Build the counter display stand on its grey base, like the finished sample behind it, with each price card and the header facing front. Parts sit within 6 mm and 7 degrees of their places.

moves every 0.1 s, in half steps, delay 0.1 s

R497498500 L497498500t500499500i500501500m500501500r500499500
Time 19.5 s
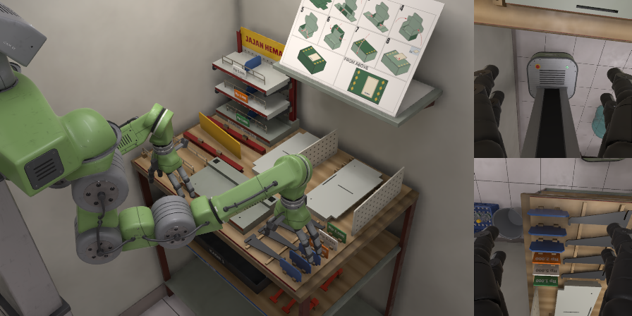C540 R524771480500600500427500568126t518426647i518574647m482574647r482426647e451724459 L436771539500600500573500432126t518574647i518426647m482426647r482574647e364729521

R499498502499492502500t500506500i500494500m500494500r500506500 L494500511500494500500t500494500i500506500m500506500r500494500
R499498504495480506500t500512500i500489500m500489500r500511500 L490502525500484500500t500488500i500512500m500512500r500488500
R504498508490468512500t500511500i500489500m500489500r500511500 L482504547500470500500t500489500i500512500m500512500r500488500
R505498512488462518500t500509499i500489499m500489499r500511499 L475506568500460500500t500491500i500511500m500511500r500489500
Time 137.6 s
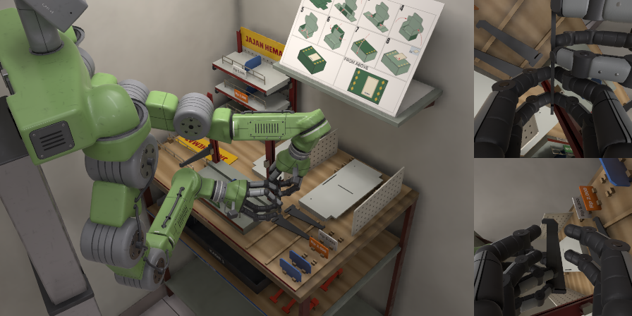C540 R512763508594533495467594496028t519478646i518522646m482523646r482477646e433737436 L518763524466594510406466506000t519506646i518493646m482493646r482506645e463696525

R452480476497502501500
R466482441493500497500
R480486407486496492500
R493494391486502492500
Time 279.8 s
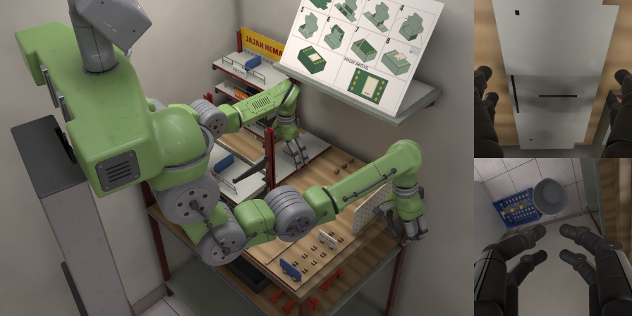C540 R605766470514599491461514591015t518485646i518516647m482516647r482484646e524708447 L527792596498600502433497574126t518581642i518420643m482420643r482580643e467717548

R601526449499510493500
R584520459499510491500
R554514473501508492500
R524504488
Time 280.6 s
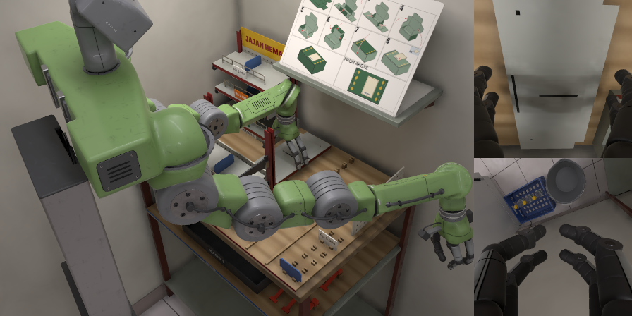C540 R624771461518598490468516594015t518485646i518516647m482516647r482484646e539699445 L527792596498600502433497574126t518581642i518420643m482420643r482580643e467717548

hold
R493498501 L497498497
hold
hold
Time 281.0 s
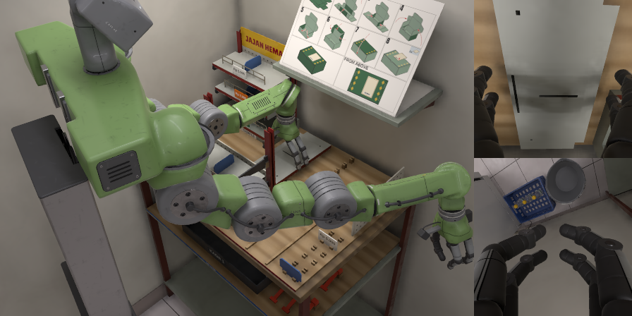C540 R624771461518598490468516594015t518485646i518516647m482516647r482484646e538700446 L527792596498600502433497574126t518581642i518420643m482420643r482580643e467717548

hold
hold
L496512498
L496526500
L494532500500502500500
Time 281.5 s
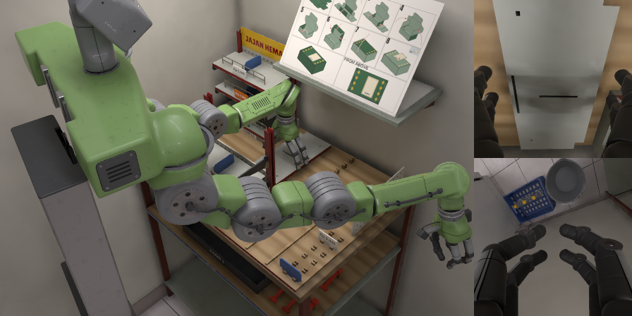C540 R624771461518598490468516594015t518485646i518516647m482516647r482484646e538699446 L527793596498600502432497574126t518581642i518420643m482419643r482580643e467717549

R496496500 L496528500
L496516500
hold
hold
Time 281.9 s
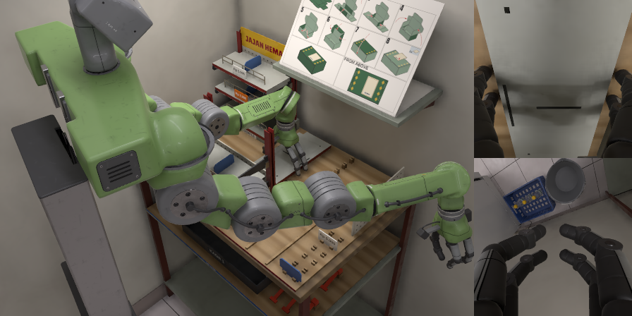C540 R624771461518598490468516594015t518485646i518516647m482516647r482484646e538699446 L527798597498600502433497574126t518581642i518420643m482419643r482580643e468717549

L497498497
Lt500495502i500502501m500503501r500498501
Lt500490504i500507504m500508504r500493504
Lt500488504i500511504m500511504r500489504
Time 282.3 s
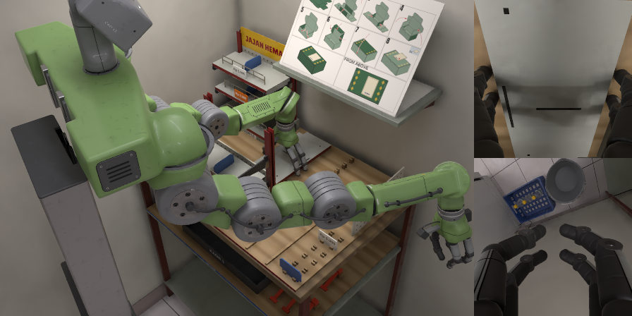C540 R624771461518598490468516594015t518485646i518516647m482516647r482484646e538699446 L527798596498600502433497574126t518577644i518421644m482422644r482579644e468717549

Li500510503r500489503
Lt500500501i500505502m500504502r500495502
Lt500489504i500522506m500522506r500478506
Lt500477506i500540507m500540507r500461507
Lt500472506i500544506m500544506r500455506
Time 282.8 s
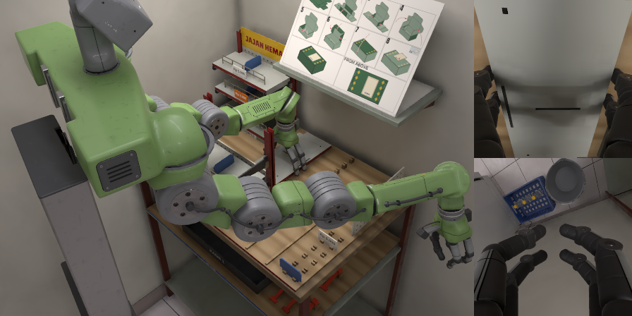C540 R624771461518598490468516594015t518485646i518516647m482516647r482484646e538699446 L527798596498600502433497574126t518574646i518427646m482427646r482574646e468717549

L496496498t500473505
L496488498m500542505
L496478498t500473505
L497478501
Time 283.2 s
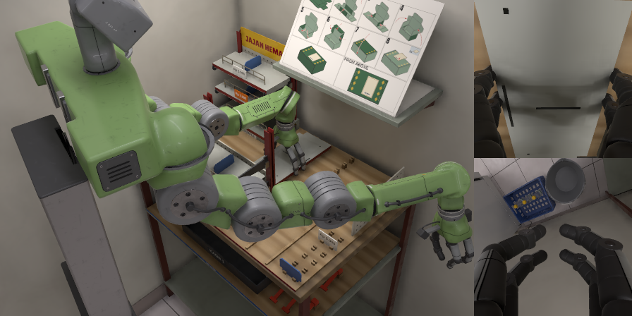C540 R624771461518598490468516594015t518485646i518516647m482516647r482484646e538699446 L527797596498600502433497574126t518573646i518428646m482428646r482573646e467718549

hold
L496492498
hold
hold
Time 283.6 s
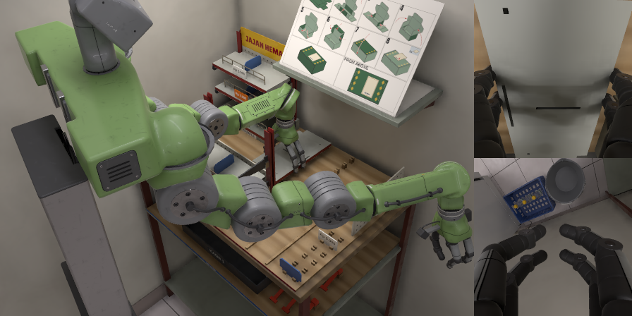C540 R624771461518598490468516594015t518485646i518516647m482516647r482484646e538699446 L527795596498600502433497574126t518573646i518428646m482428646r482573646e467717549

R485490479500502500500 L500478489501500492500
R470482457500506500500 L503460477501498483500
R454472433500510500500 L506458455500494470500
R447466424500514500500 L509464435498490458500
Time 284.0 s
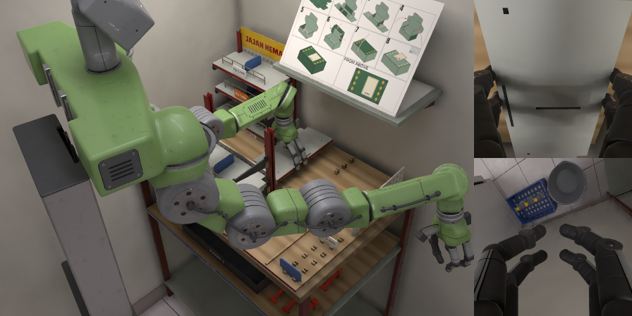C540 R618767452518598489473516595015t518485646i518516647m482516647r482484646e532705441 L529789590513599502431508572126t518573646i518428646m482428646r482573646e460723543

R452470428500512500500 L521458418494490461500
R464478446500508500500 L536442411491492470500
R482488471 L548428416490496483500
R495496491497502501500 L548420425489502491500
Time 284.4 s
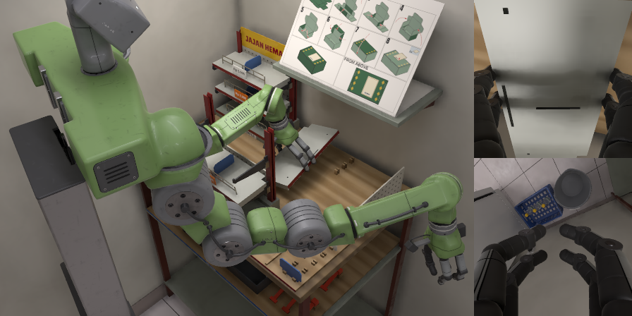C540 R612763443518598489478515596015t518485646i518516647m482516647r482484646e525710436 L535779574530595498431523568126t518573646i518428646m482428647r482573646e453730533

L547412428491506496500
R497500501 L542408429492510499500
L537408425491514501500
L531412420492520503500
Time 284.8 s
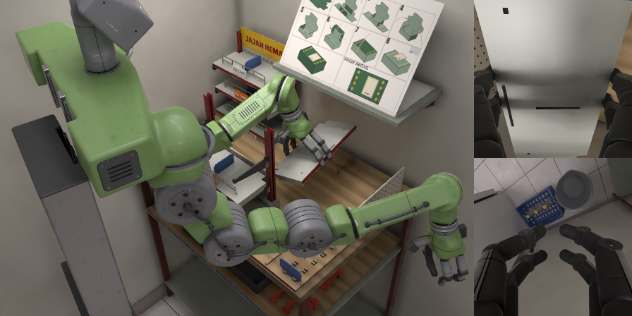C540 R612763443517598488478516596015t518485646i518516647m482516647r482484646e525710436 L546759557531595489436529571126t518573646i518428646m482428647r482573646e459724531

L519428406493528506500
L504450396495534507500
L480480390497538507500
L458500392500542506500
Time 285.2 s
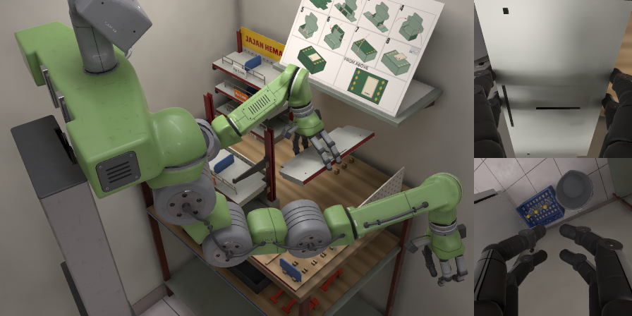C540 R612763443517598488478516596015t518485646i518516647m482516647r482484646e525710436 L546751538524595481451528583126t518573646i518428646m482428646r482573646e463719526

L438514399500542504500
L424518406503540503500
L412522414505536504500
L406520418507534505500
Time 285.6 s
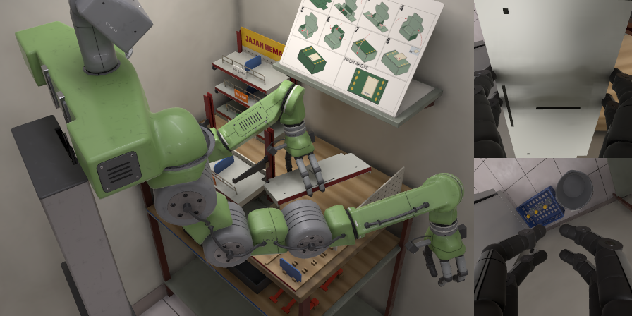C540 R612763442517598488478516596015t518485646i518516647m482516647r482484646e525710436 L529755516514597478478525594126t518573646i518428646m482428647r482573646e452723517

L402516423508534506500
Re504500502 L400514427512532507500e422496470
L398512428517532507500
L397510430519534506500
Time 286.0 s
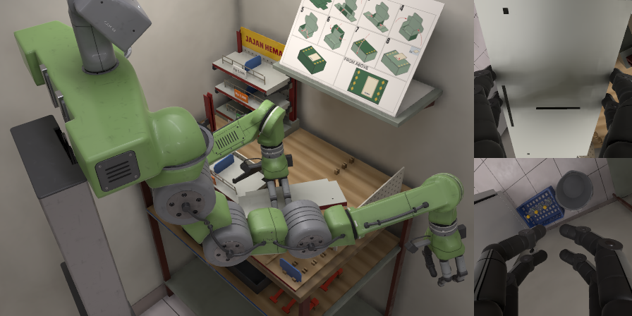C540 R612764443517598488478516596015t518485646i518516647m482516647r482484646e525710436 L509758500506599486500514599126t518573646i518428646m482428646r482573646e435724511

L396510432521536506500
L398508437522536505500
L415506450518530503500
L437504463512522503500
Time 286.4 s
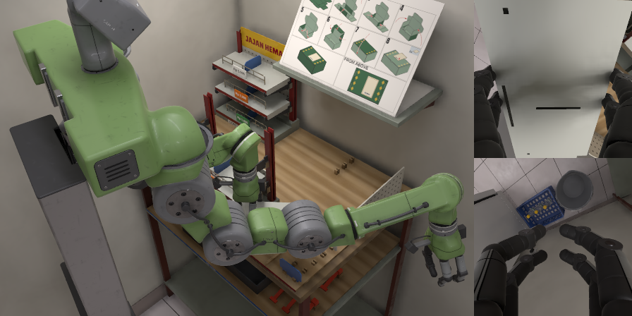C540 R612763442517598488478516596015t518485646i518516647m482516647r482484646e526710436 L492759489502600498520501598126t518573646i518428646m482428646r482573646e420722510

L466502482506512502500i500542505r500455505
L487500495
hold
hold
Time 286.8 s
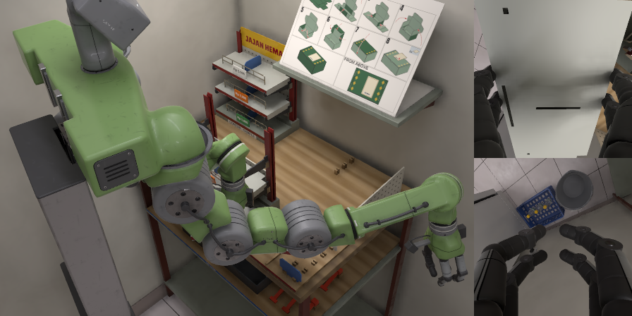C540 R612763443517598488478516596015t518485646i518516647m482516647r482484646e526710436 L488760487501600501526499597126t518573646i518428646m482428646r482573646e418722510

hold
hold
L495498502
hold
hold
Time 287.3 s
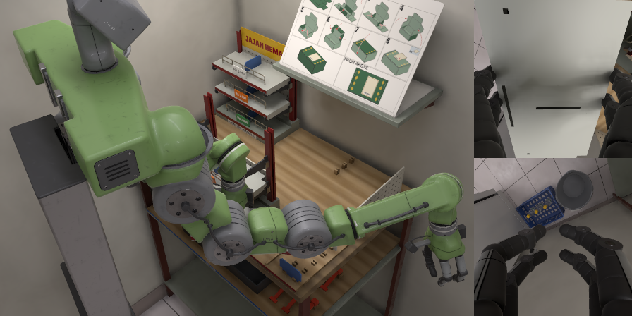C540 R612763443517598488478516596015t518485646i518516647m482516647r482484646e525710436 L488760487501600500525499597126t518573646i518428646m482428646r482573646e418722510

L497498501
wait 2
B498500504
B494500515
B486499531
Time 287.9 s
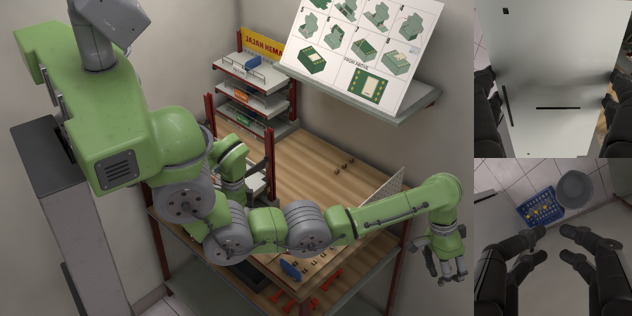C540 R612764444517598488477516596015t518485646i518516647m482516647r482484646e525710437 L487760487501600500525499597126t518573646i518428646m482428646r482573646e416722510

B479499547
B473498560
L490496497 B470498568
B468498573
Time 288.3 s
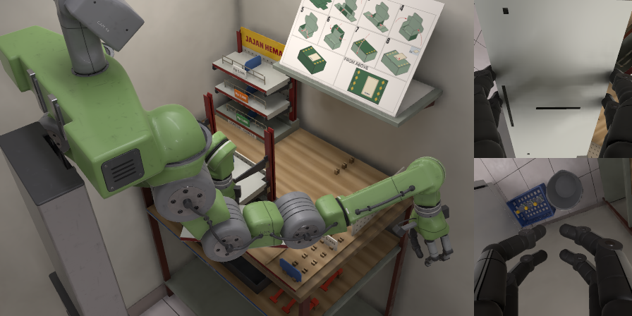C540 R603763469519598491461516591015t518485646i518516647m482516647r482484646e518710447 L472760491501600501508499600126t518573646i518428646m482428646r482573646e399722502

B468498572
B471498567
B475498558
B481499545
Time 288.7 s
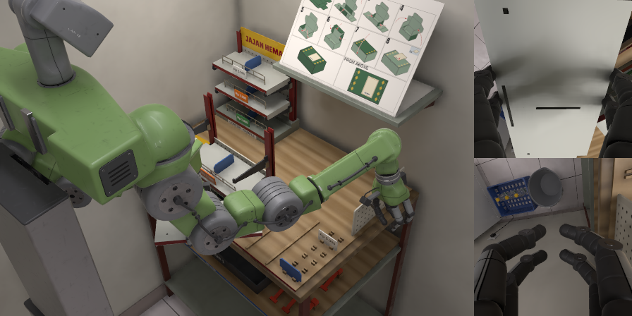C540 R588763493521598494446516583015t518485646i518516647m482516647r482484646e509710459 L456760492501600501491499600126t518573646i518428646m482428646r482573646e382722489

B487499529
B494500513
hold
hold
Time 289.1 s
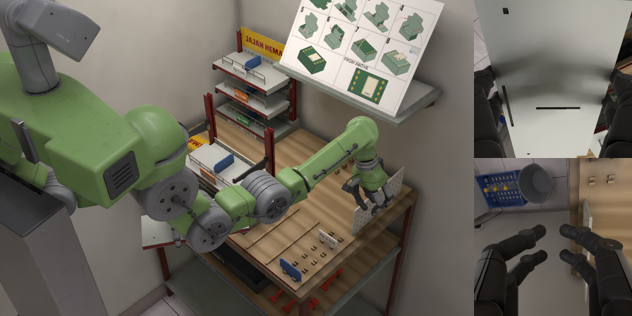C540 R582763503521598496440516578015t518485646i518516647m482516647r482484646e506710461 L450760492501600501483499599126t518573646i518428646m482428646r482573646e377722485

hold
hold
hold
hold
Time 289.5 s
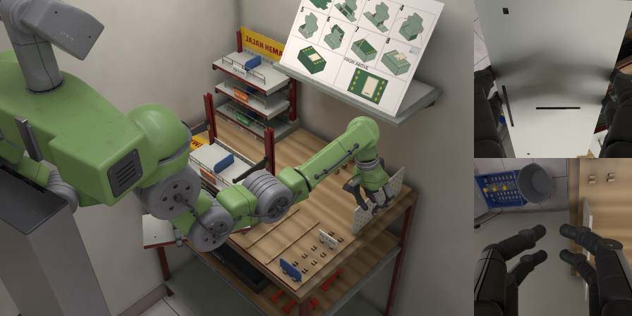C540 R582764503521598496440516579015t518485646i518516647m482516647r482484646e506710461 L451760493501600501483499599126t518573646i518428646m482428646r482573646e377722485

hold
hold
hold
R499500520500498500500 L501482507506514495500
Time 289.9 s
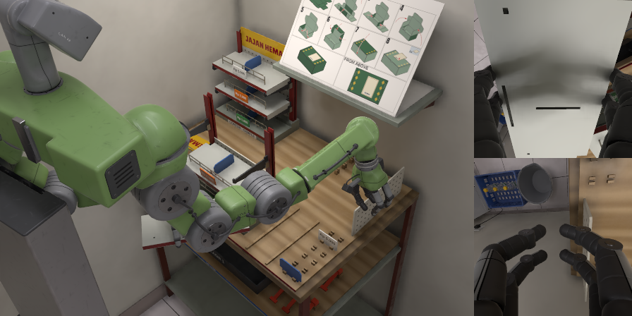C540 R582763503521598496440516579015t518485646i518516647m482516647r482484646e506710461 L450760492501600501483499599126t518573646i518428646m482428646r482573646e377722485

R503500541500496500500 L504464516513530488500
R505502564500490500500 L512446539517544484500
R506504579501486499500 L518436563519550485500
R508506575501488499500 L524438587516550488500
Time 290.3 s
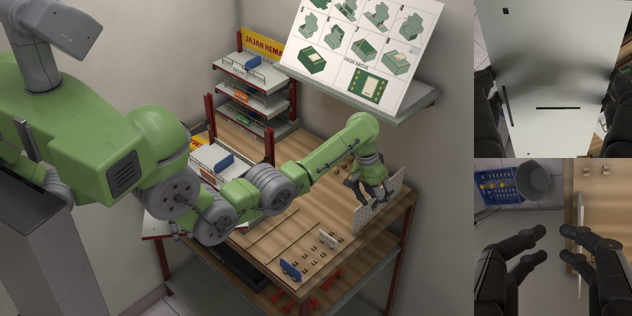C540 R584764515521598497436516575015t518485646i518516647m482516647r482484646e510705469 L454751500511599510511489599126t518573646i518428646m482428646r482573646e376719485

R505512561 L528446603510548493500
R502524537503496500500 L531456611507544499500
R498530516 L532464613506542500500
R497522503 L532470615503540500500
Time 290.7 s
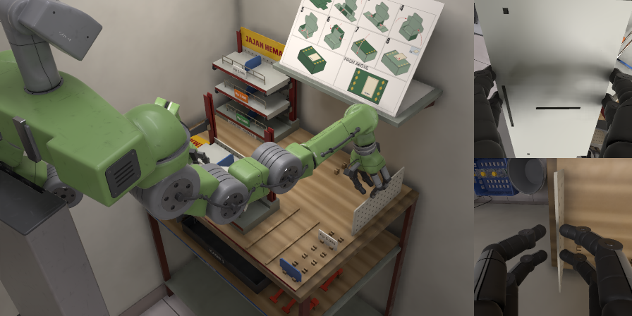C540 R585768523520598498433516573015t518485646i518516647m482516647r482484646e513700475 L459742520516598510539484591126t518573646i518428646m482428646r482573646e386713488

L532474615500538500500i500541505m500541505r500454505
Re501496501 L527478612496536504500e584492577
L520480605493532510500e583482584
Re504498504 L516478595493526515500e573452577
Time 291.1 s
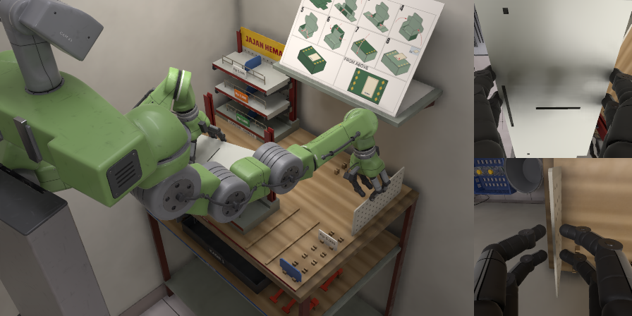C540 R585771524521598499433515573015t518485646i518516647m482516647r482484646e513700475 L466738546514599502565489576126t518573646i518428646m482428646r482573646e401708503

Re503502503 L512480580494522520500e560430564
Re501506501 L511504555498514516500e544458546
L512520536501508507500e532492531
L505522514501504501500e517508515
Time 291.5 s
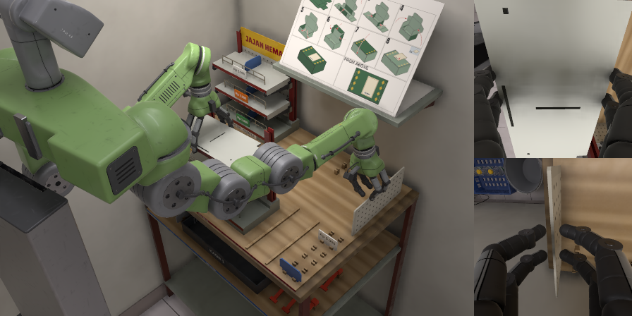C540 R585771524521598499433515573015t518485646i518516647m482516647r482484646e513701474 L469738559503600498574499568126t518573646i518428646m482428646r482573646e410699513

hold
hold
L497498497
L499500499
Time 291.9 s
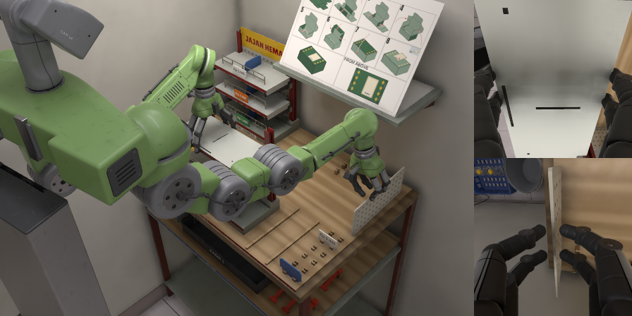C540 R585770524521598499433515573015t518485646i518516647m482516647r482484646e513701474 L470739560503600499574499567126t518573646i518428646m482428646r482573646e411700513

L499508499
L497516497
L500512494
L503502494
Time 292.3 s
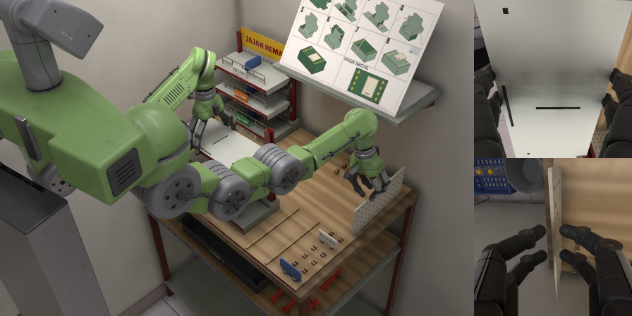C540 R585771524521598499433515573015t518485646i518516647m482516647r482484646e513701474 L470742560503600499574499567126t518573646i518428646m482428646r482573646e411702513

L504500496501500501500
L503502500504500502500
L500502500504500499500
L496502501504500496500
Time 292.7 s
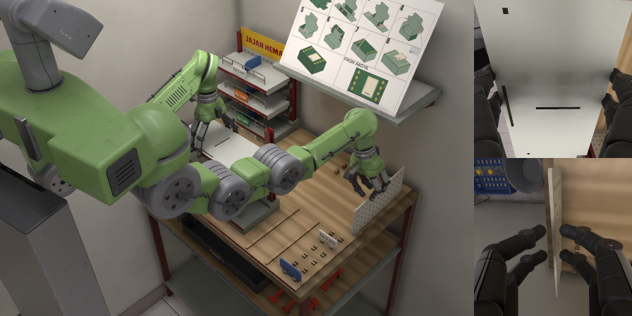C540 R585770524521598499433515573015t518485646i518516647m482516647r482484646e513701474 L471743560502600501574498567126t518573646i518428646m482428646r482573646e412703512

L494502500504500493500
L494504500504500493500
L494504497
L494502497501500499500
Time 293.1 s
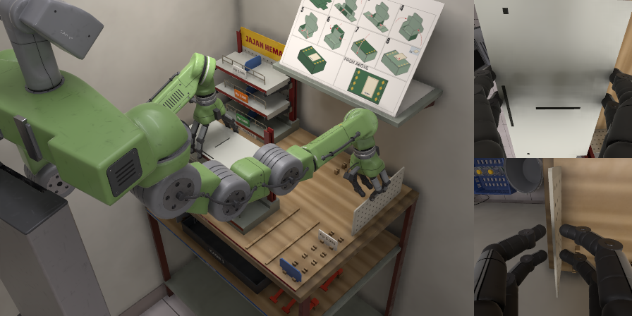C540 R585770524521598499433515573015t518485646i518516647m482516647r482484646e513701474 L471744560506600504574493567126t518573646i518428646m482428646r482573646e410706511

hold
hold
hold
R497510497 L497502500t500486504i500521505m500520505r500477506
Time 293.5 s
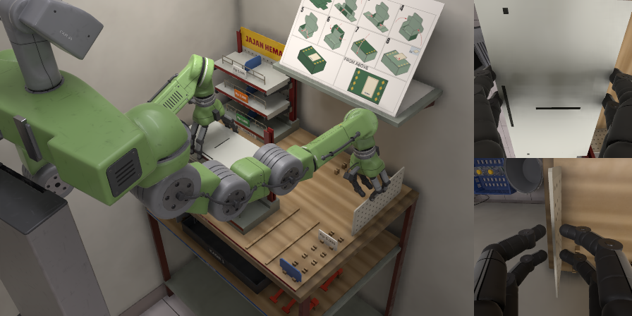C540 R585770524521598499433515573015t518485646i518516647m482516647r482484646e513701474 L471744560506600505574492567126t518573646i518428646m482428646r482573646e409706510

R497522497 L497500500t500499500i500500501m500500501r500500501
R496528496 Lt500501500i500499500m500499500r500501500
R497522497 Lt500501500i500499500m500499500r500501500
R496514496 Lt500502500i500499500m500499500r500501500
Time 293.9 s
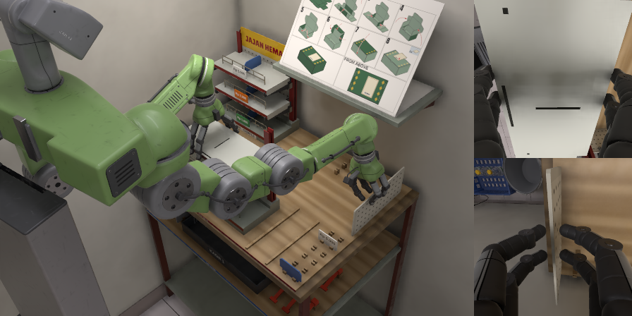C540 R585776523521598499433515573015t518485646i518516647m482516647r482484646e513702475 L471744560506600505574492567126t518575645i518425646m482425646r482576645e409706511

Lt500502500i500499500m500499500r500502500
Lt500507496i500494496m500494496r500506496
L496496498t500505497i500495497m500494496r500504497
R496498498 L497478497t500503498m500496498
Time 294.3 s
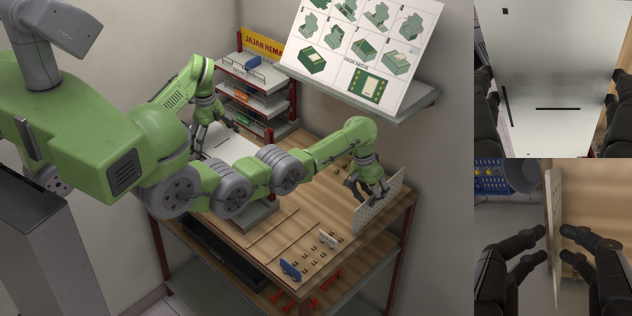C540 R585776523521598499433515573015t518485646i518516647m482516647r482484646e513702475 L471744560506600504574493567126t518581643i518420643m482420643r482580643e409706511

L497458500m500498499
L497440506
L493438515500500503500
L488450542498500504500
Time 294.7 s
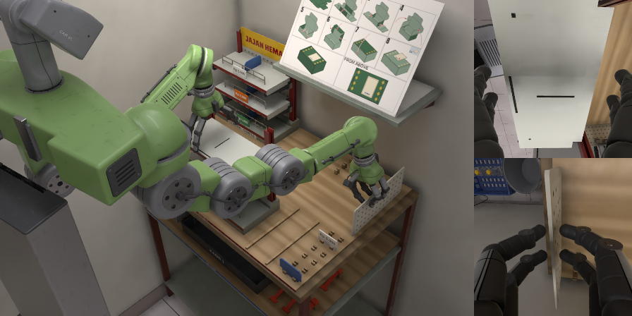C540 R585777523521598499433515573015t518485646i518516647m482516647r482484646e514702475 L471734561506600504574493567126t518581643i518419643m482419642r482581642e411698512

L482470572494498505500
L475490598491500508500
L466508612491502511500
L457528612493502510500
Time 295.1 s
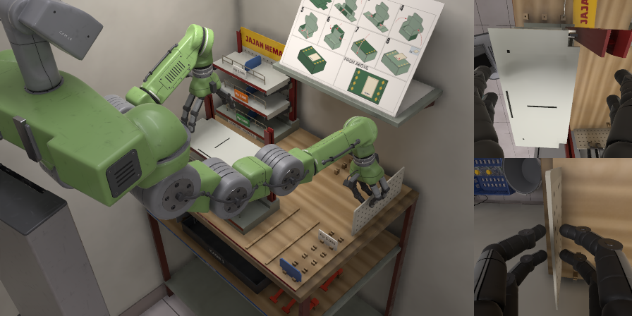C540 R585777523521598499433515573015t518485646i518516647m482516647r482484646e514702475 L466731579499600499574502567126t518581643i518419643m482419642r482581642e415689526

L450544605493500507500
L447562592496500504500
L445576579499500501500
L447590566
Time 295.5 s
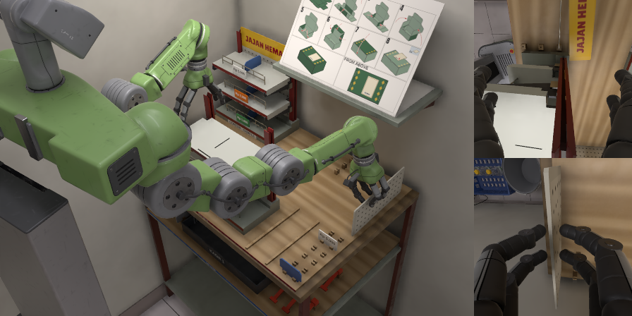C540 R585777524521598499433515573015t518485646i518516647m482516647r482484646e513702475 L455745601495600493574508566126t518581643i518419642m482419642r482581642e415690540

L450598558
L453606550503500497500
L456610541504498496500
L459614536509498495500
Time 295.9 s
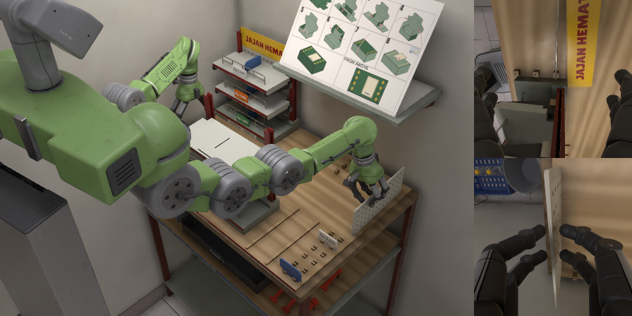C540 R585777524521598499433515573015t518485646i518516647m482516647r482484646e513702475 L447764610496600493574508567126t518581643i518419642m482419642r482581642e411698546

L462612530511500495500
L467596520509500495500
L474572513507500496500
L486542505
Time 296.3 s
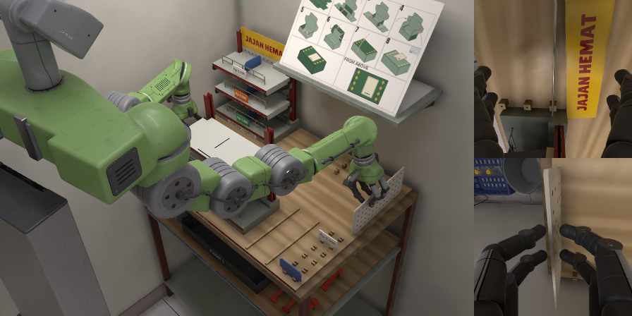C540 R585777524521598499433515573015t518485646i518516647m482516647r482484646e513702475 L440783616498600498574503567126t518581643i518419642m482419642r482581642e408705548

L494516500
L497500497503498497500
L499498496501498499500
hold
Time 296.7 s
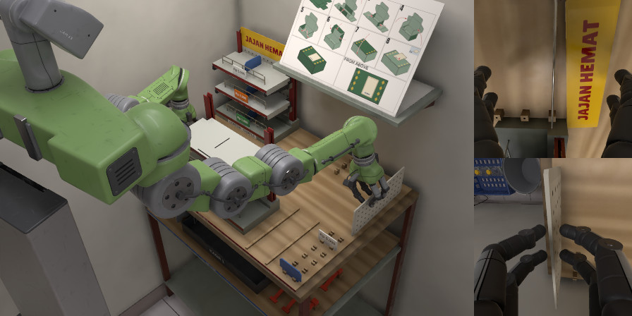C540 R585777524521598499433515573015t518485646i518516647m482516647r482484646e513702475 L440786616499600499574501567126t518581643i518419642m482419642r482581642e407707548

hold
hold
hold
L497498494
L497496494
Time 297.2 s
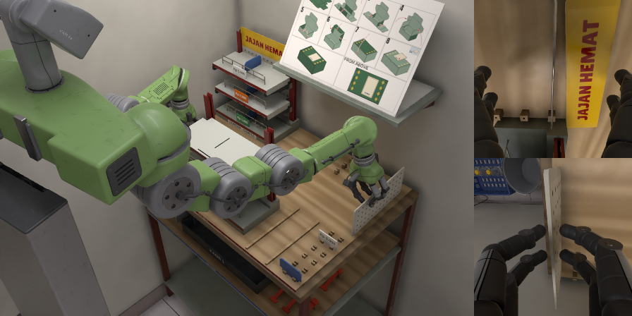C540 R585777524521598499433515573015t518485646i518516647m482516647r482484646e513702475 L440786616499600499574501567126t518581643i518419642m482419642r482581642e407706548

hold
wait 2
Rt500502501i500497500m500497500r500502501
Rt500504501i500495500m500495500r500504501
Rt500504500i500495500m500495500r500504500
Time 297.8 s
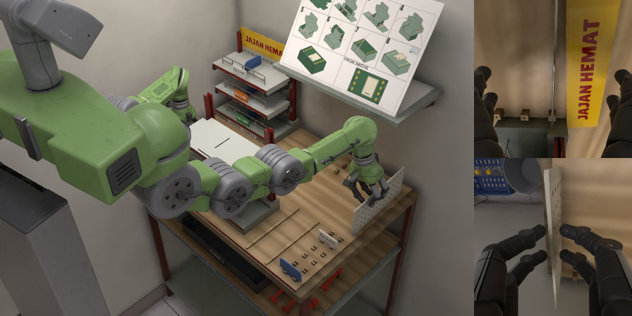C540 R585777524521598499433515573013t518485647i518515647m482515647r482485647e513702475 L440786616499600499574501567126t518581643i518419642m482419642r482581642e407707548

Rt500506500i500495500m500495500r500506500
Rt500506500i500495500m500495500r500506500
Rt500505500i500495500m500495500r500505500
R496496496t500501500i500494500m500494500r500506500
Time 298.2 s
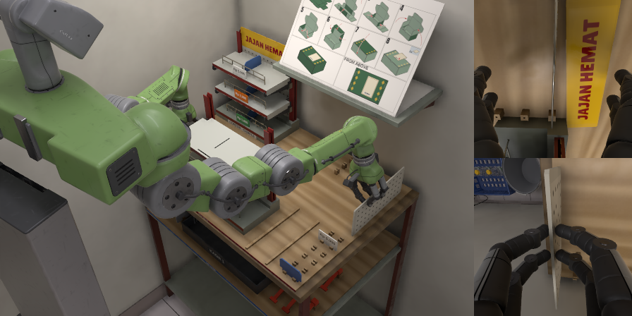C540 R585777524521598499433515573002t519492647i518510647m482510647r482491647e513702475 L440785616499600499574501567126t518581643i518419642m482419642r482581642e407707548

R496486496t500506497i500491496m500491496r500509496
R496476496t500517491i500477487m500478487r500523487
R497468497t500526484i500467477m500467477r500534476
R496470498t500527483i500465475m500465475r500535475e503480506 Le503496506
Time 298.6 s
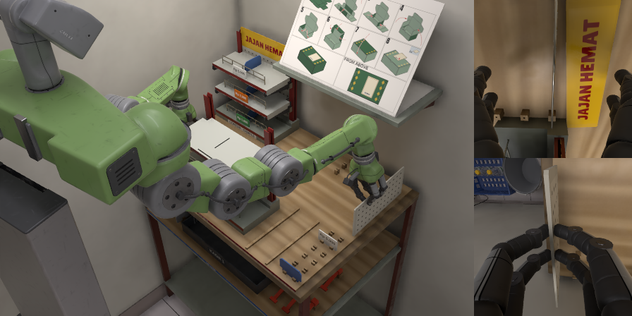C540 R585773523521598499433515573000t519493646i518507646m482507646r482493646e513702474 L440786616499600499574501567126t518581643i518419642m482419642r482581642e407707548

R496480498t500526484i500466476e505482509
hold
hold
hold
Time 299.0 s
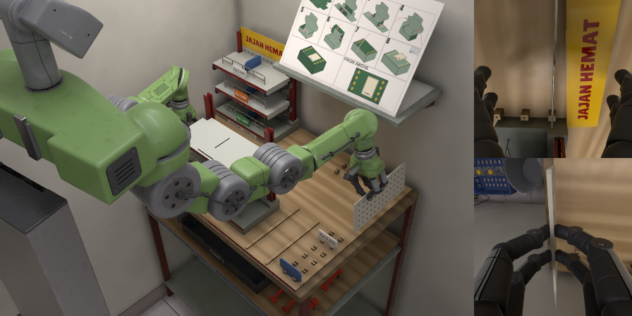C540 R585771524521598498433515573000t519494646i518507646m482507646r482494646e513701474 L440786616499600499574501567126t518581643i518419642m482419642r482581642e407707548

hold
R496496496
R490478498499494499500 Lt500493504i500506503m500506503r500495503
R479448504497484497500 Lt500487504i500511504m500511504r500490504
R459422514496470496500 L497494494t500487503i500512504m500512504r500489504
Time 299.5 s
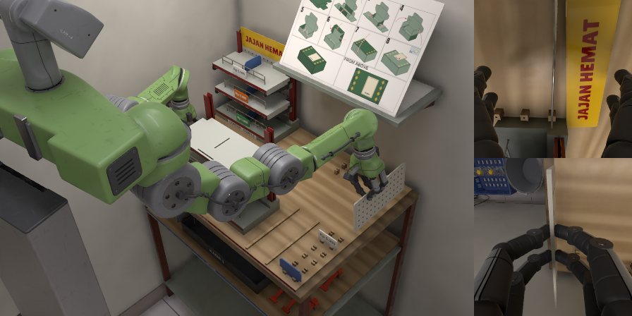C540 R584768524521598498431516570000t519494646i518507646m482507646r482494646e511701474 L440786616499600499574501567126t518578645i518421644m482421644r482579644e407707548

R434414524496458496500 L496492496i500509502m500509502r500490502
R416412533496450496500 L496492496t500498500i500510501m500510501r500490501
R410412536499446496500 L496492496i500512500m500513500r500488500
R410414536500444497500 L499492496t500499500i500512500m500512500r500488500
